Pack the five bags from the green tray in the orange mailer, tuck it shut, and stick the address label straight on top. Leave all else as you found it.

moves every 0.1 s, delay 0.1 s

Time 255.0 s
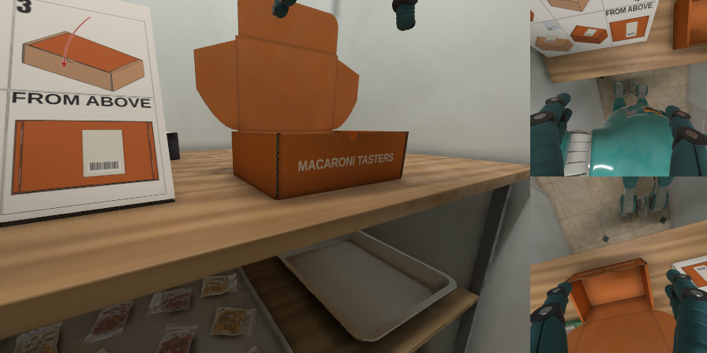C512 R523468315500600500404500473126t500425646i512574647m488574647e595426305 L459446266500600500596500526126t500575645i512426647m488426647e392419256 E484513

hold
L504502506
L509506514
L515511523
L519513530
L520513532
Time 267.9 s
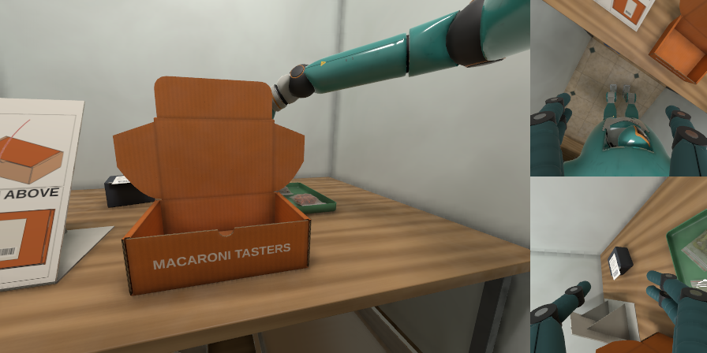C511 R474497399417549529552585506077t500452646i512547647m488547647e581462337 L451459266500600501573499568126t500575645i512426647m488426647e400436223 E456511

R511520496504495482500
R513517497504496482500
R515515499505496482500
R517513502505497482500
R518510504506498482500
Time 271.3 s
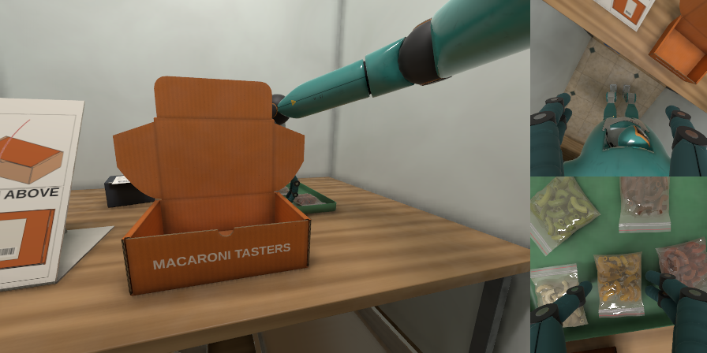C511 R506542395497599517599501512074t500454646i512545647m488545647e567469342 L451459266500600501573499568126t500575645i512426647m488426647e400436223 E456511

hold
Rt500504500i500496500m500496500
Rt500511500i500488500m500488500
Rt500511500
Rt500512500i500488500m500488500
Rt500512500i500488500m500488500
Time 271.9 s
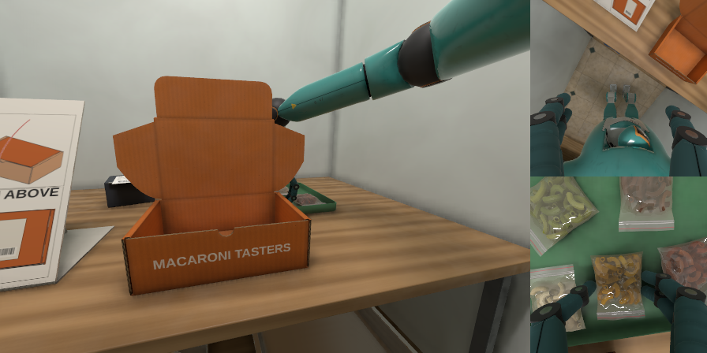C511 R506544395497599517599501512058t500462646i512537647m488537647e567469342 L451459266500600501573499568126t500575645i512426647m488426647e400436223 E456511

Rt500502499i500498499m500498499
Rt500506499i500495499m500495499
Rt500507498i500494499m500494499
R499498500
R499488500
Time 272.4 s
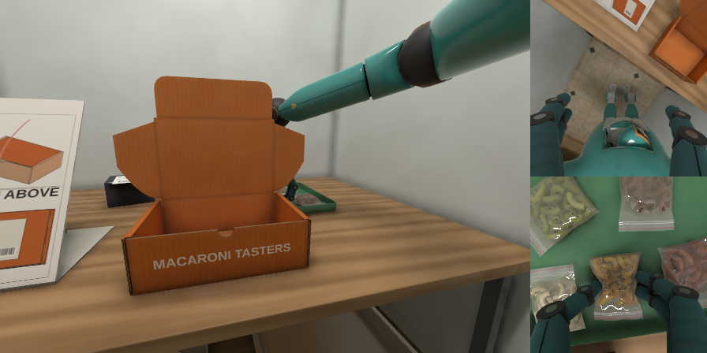C511 R506544395497599517599501512042t500470645i512529646m488529646e567469342 L451459266500600501573499568126t500575645i512426647m488426647e400436223 E456511

R500476500t500505499i500496499m500496499
R502467501i500496499m500496499
R504464502t500504499
R509463505
R514466506t500503500i500497500m500497500
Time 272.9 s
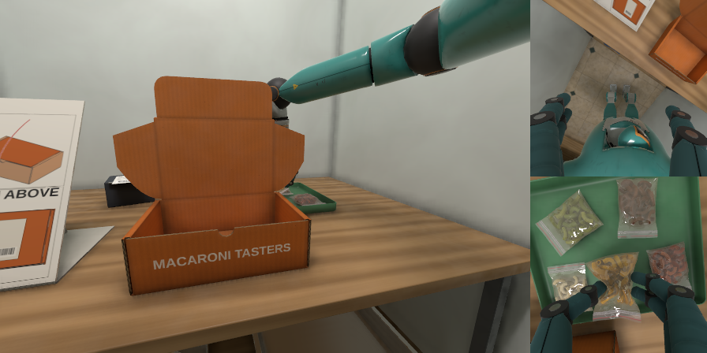C511 R507528395497599517599501512031t500476644i512524646m488524646e569463341 L451459266500600501573499568126t500575645i512426647m488426647e400436223 E456511

R514472506t500503500
R512480505t500503500
R506489503t500504500i500497500m500497500
Rt500504499i500497499
Ri500496499m500497499
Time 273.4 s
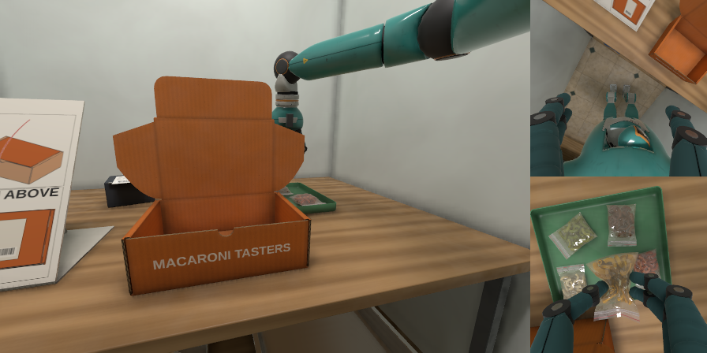C511 R513517398497599517599501512028t500478645i512523646m488522646e572459340 L451459266500600501573499568126t500575645i512426647m488426647e400436223 E456511

Rt500504499i500496499m500497499
hold
hold
Rm500498500
Ri500497500
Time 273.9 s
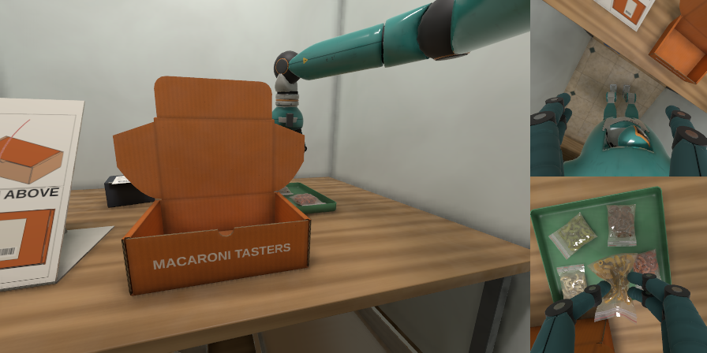C511 R513517398497599517599501512022t500481644i512520646m488520645e572459340 L451459266500600501573499568126t500575645i512426647m488426647e400436223 E456511

Rt500502500m500498500
Rm500498500
Rt500503500m500497500
R505491500i500497500
R512478500501499500500t500503499
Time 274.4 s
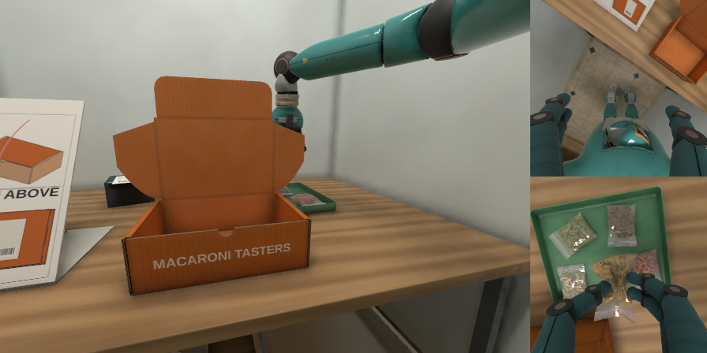C511 R513517398497599517599501512020t500481645i512518646m488518646e572459340 L451459266500600501573499568126t500575645i512426647m488426647e400436223 E456511

R519465496502498501500t500503499m500497499
R523458491t500504499i500497499
R524455484501499500500
R522457477501498500500m500498500
R519461470t500501500
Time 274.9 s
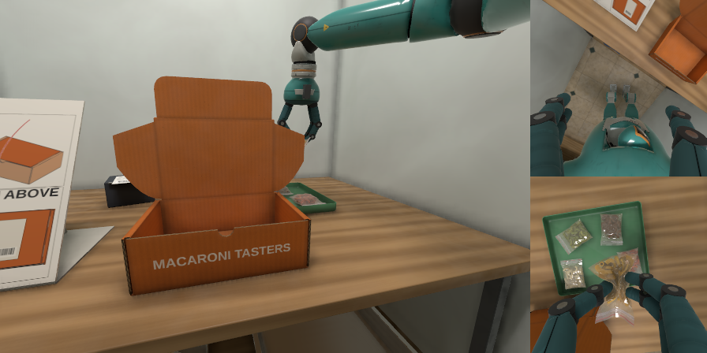C511 R523499394496598519599501515015t500484644i512516646m488516645e582452335 L451459266500600501573499568126t500575645i512426647m488426647e400436223 E456511

R516465464500499500500i500499500
R511471458500499500500t500499500m500499500
R506476453500499500500
R500482450500499500500t500499500i500500501m500500501
R493489449500499500500
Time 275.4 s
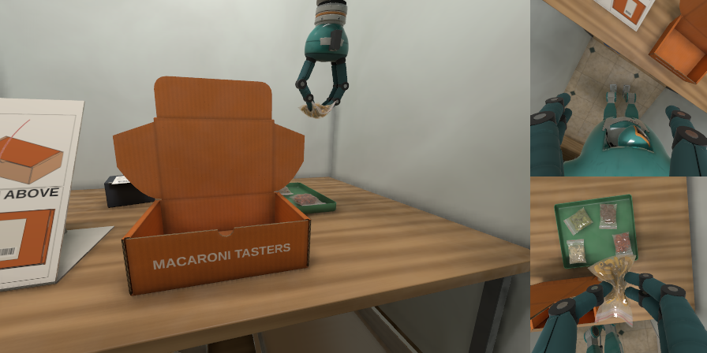C511 R531481373495598521599501517016t500483645i512516646m488516646e595445324 L451459266500600501573499568126t500575645i512426647m488426647e400436223 E456511

R485497450500499500500m500501500
R478504452500499500500
R472511457500499500500
R467517461500498500500t500500501
R463522468501498500500e471503522
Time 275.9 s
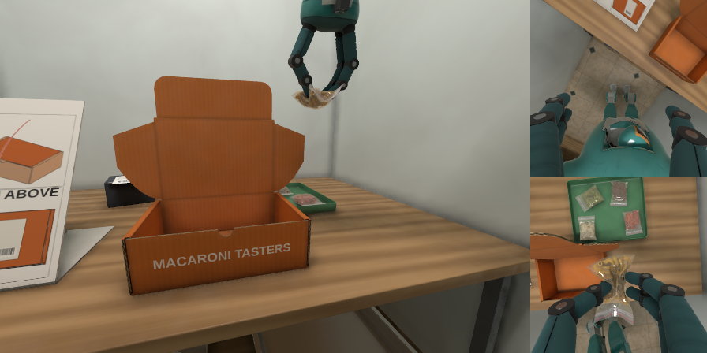C511 R522480346495597523598500519018t500482645i512517647m488517646e596444323 L451459266500600501573499568126t500575645i512426647m488426647e400436223 E456511

R460525474501499501500e465504524
R458527480501499501500m500499500
R457530484501499501500
R457531489502498501500
R457531493502498501500
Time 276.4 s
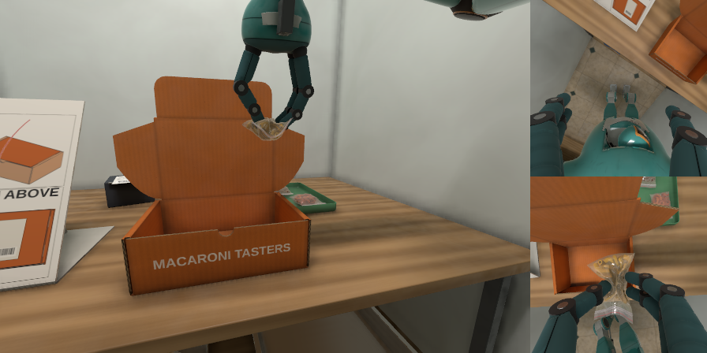C511 R498496332494596526598500522018t500481646i512517647m488517646e570450338 L451459266500600501573500568126t500575645i512426647m488426647e400436223 E456511

R457531497502499501500
R458531500502499501500
R463528501502499501500
R471521501502499501500
R483513501
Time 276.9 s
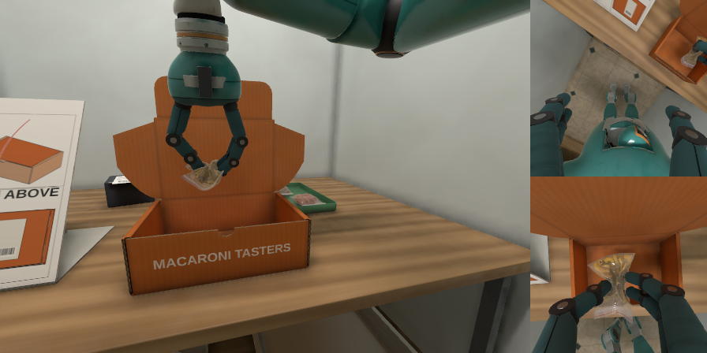C511 R478511331493596528597500523018t500481646i512517647m488517646e551458343 L451459266500600501573500568126t500575645i512426647m488426647e400436223 E456511

R494505501
R499500500
hold
hold
hold
hold
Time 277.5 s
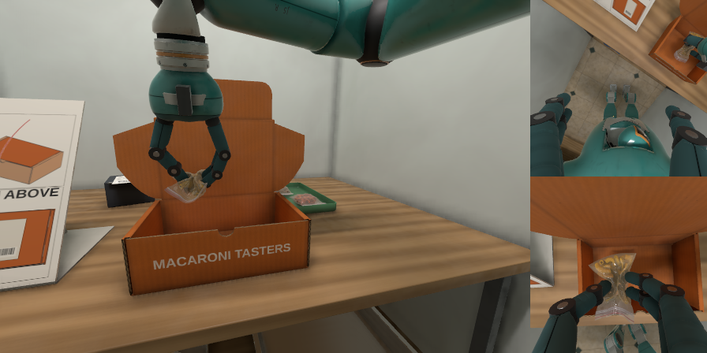C511 R473514332492595529597501524018t500481646i512517647m488517646e546461344 L451459266500600501573499568126t500575645i512426647m488426647e400436223 E456511

R501499501
hold
R500499500
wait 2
R499513502
R499526504
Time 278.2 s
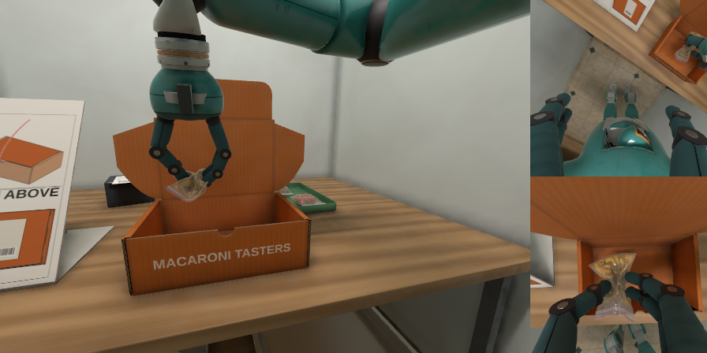C511 R473514332492595529597501524018t500481646i512517647m488517646e546460344 L451459266500600501573499568126t500575645i512426647m488426647e400436223 E456511

R498533506e499513501
R498534506e499513501
R498534506
R498534505
R498530505
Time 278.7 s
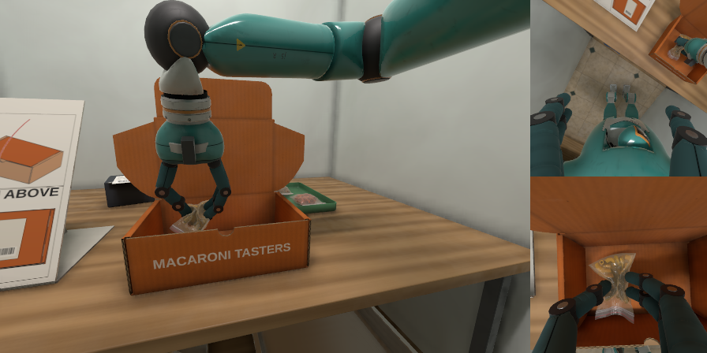C511 R472532335492595529597500524018t500481646i512517647m488517646e545470345 L451459266500600501573499568126t500575645i512426647m488426647e400436223 E456511

R499525504
R499514502
hold
R500500500
hold
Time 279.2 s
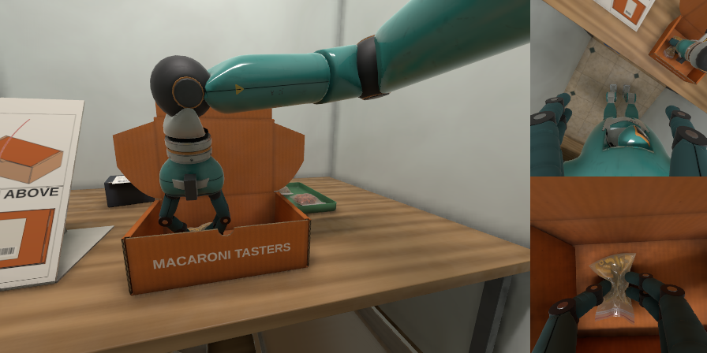C511 R471541337492595529597501524018t500481646i512517647m488517646e545474344 L451459266500600501573499568126t500575645i512426647m488426647e400436223 E456511

hold
Rt500497500i500504500m500503501
Rt500490500i500511500m500510501
Rt500485500i500515500m500515500
Ri500513500m500514500
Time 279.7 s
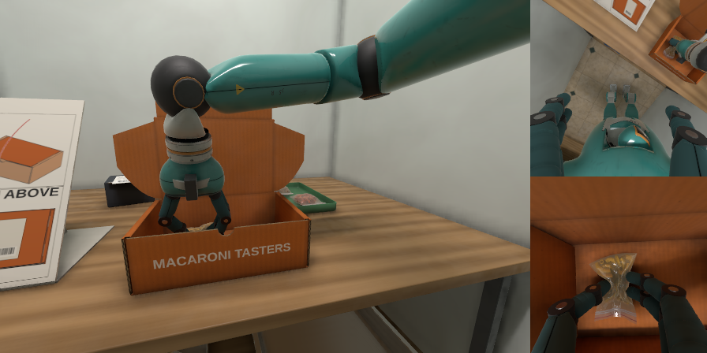C511 R471541336492595529597501524024t500478646i512520647m488520647e545474344 L451459266500600501573499568126t500575645i512426647m488426647e400436223 E456511

Rm500509499
hold
hold
R500497500
R500484499
